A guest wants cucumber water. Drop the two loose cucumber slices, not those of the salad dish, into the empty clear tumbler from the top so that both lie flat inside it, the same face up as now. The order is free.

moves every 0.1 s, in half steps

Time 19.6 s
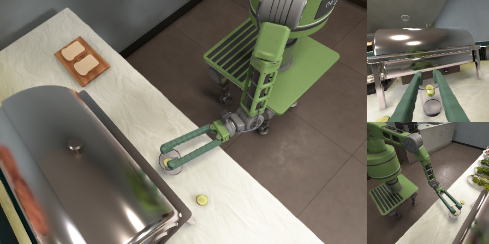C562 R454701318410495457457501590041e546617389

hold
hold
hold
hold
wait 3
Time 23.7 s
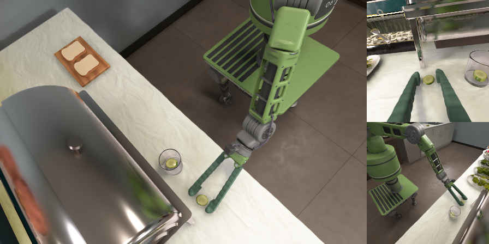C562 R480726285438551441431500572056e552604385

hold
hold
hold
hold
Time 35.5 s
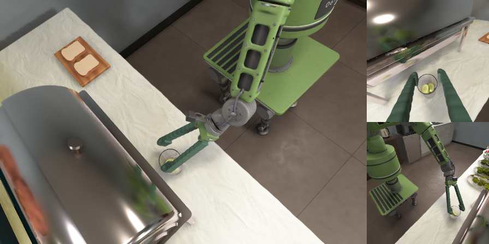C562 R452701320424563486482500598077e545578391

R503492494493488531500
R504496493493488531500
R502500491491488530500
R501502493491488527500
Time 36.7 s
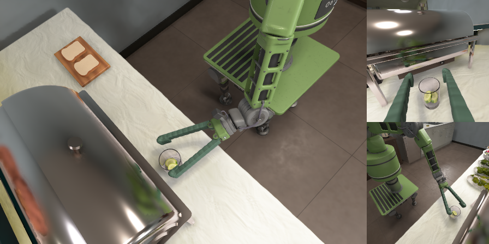C562 R453700318410528467466500594106e548593387

hold
R500526500500502500500
R500552500
R501572501
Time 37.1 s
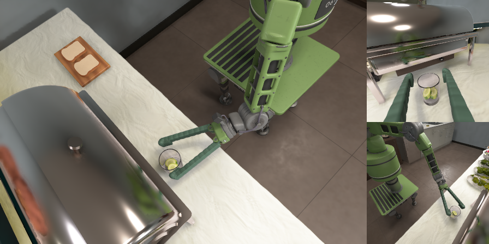C562 R453708318409528468467500594106e548599387

R500574500
R500562500
R500544500
R501522501
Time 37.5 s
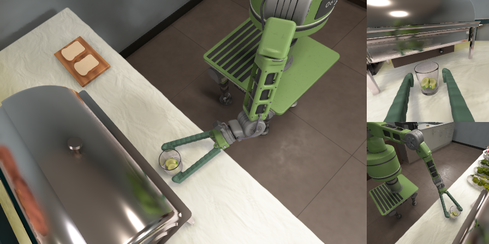C562 R453720318409527468467500594106e548612388

R501506501500500500500
hold
hold
R499500501500500500460
R499500501500500500460
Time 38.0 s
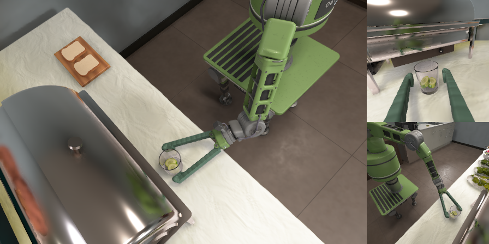C562 R453720318409527469467500594106e548613388

R500500500500500500460
hold
R501500499500500500465
hold
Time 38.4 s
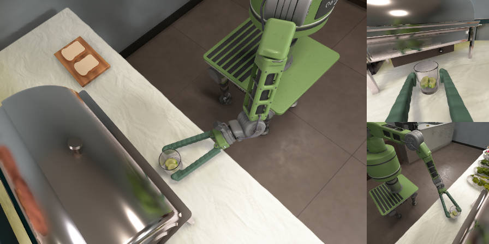C562 R453720318409527469467500594082e548613388

R500500500
hold
hold
hold
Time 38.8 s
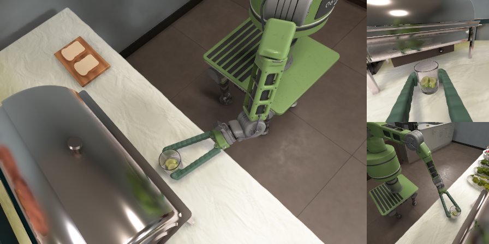C562 R453720318409527469467500594077e548613388

hold
hold
R499496499500498500500
R500490500503498500500
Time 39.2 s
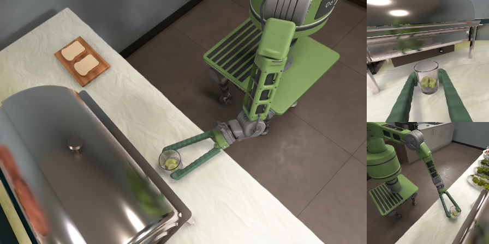C562 R453720318409527468466500594077e548613388

R508476500509496502500
R524468500517494508500
R544470500526494510500
R561478499532492513500
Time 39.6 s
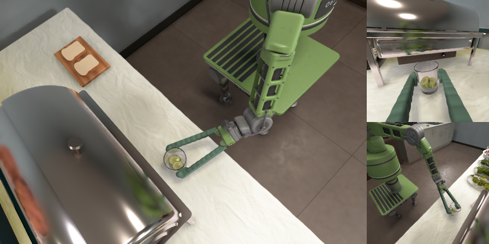C562 R460714318410528468462484591077e551606386

R572488498534490513500
R571496500534490513500
R559502498534490513500
R545506498537490515500
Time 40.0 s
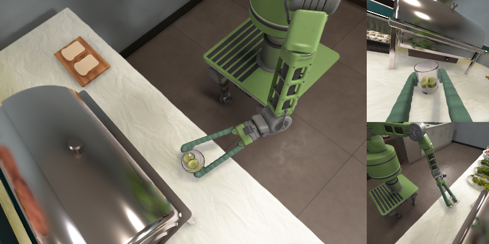C562 R474713318409528468458456580077e560602382

R526506502552484521500
R508502500569478526500
R499498501582476529500
R497496500585474532500
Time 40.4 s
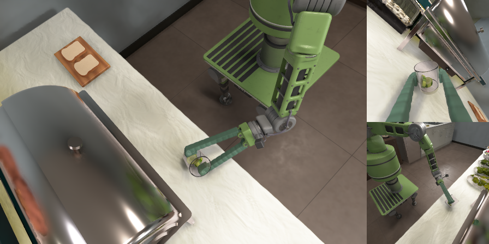C562 R476714318409528468461416537077e562603381

R500498500583474531500
R500500500579476529500
R501498499570478527500
R500498500559482522500
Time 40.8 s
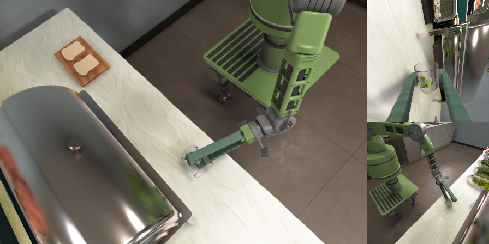C562 R476714318409527468478405479077e562603381

R500498500534490513500
R500500500513496504500
hold
hold
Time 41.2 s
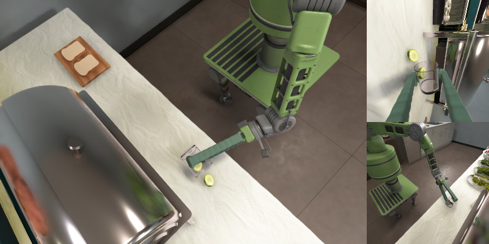C562 R476714318410528468482407469077e562603381

hold
hold
hold
hold
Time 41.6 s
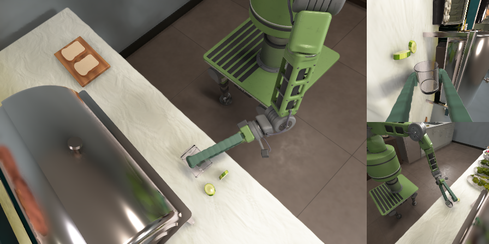C562 R476714318410528468482407469077e562603381

hold
R500498500477508492500
R500498500448516482500
R501498501427522473500
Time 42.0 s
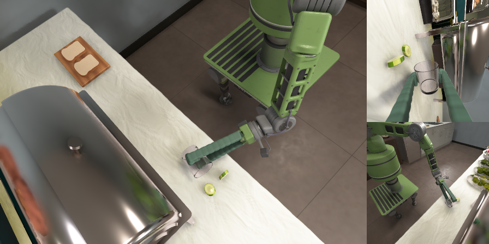C562 R476714318409528468472404496077e562603381

R501500501412526468500
R500498500407528466500
R500498500407528466500
R500498500417526469500
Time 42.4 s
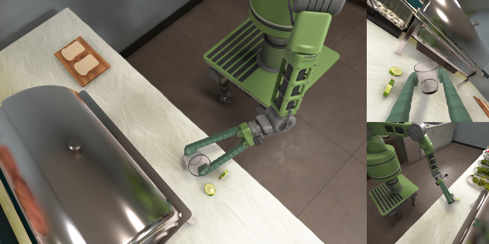C562 R476714318409527467458434562077e562603381

R496498502431522474500
R475498501448516482500
R448496501461512486500
R428500502466510487500
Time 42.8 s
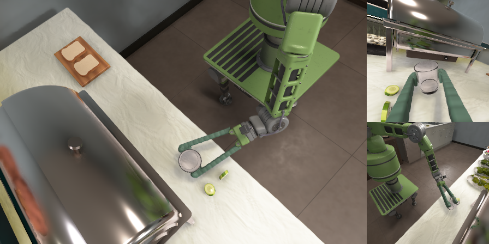C562 R468714318409527468460468586077e558604383

R422502502467510486500
R432508503468510487500
R446514502470508488500
R467518500474506493500
